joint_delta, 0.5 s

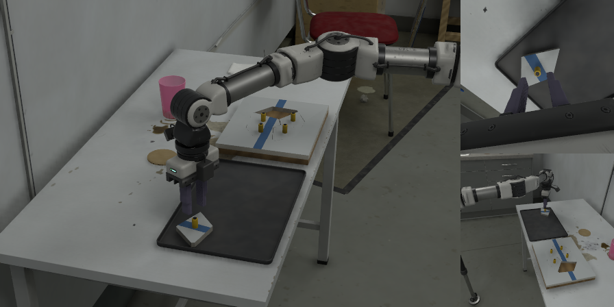R joints -21 93 -99 53 98 -84 79, 697 497 825, 0 0 -100, -9 -100 0, 32. Torso joints 588. Base. Camera -168 1555 1701, 52 -71 -48, -81 -59 0

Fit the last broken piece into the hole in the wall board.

R497470495492480521497500
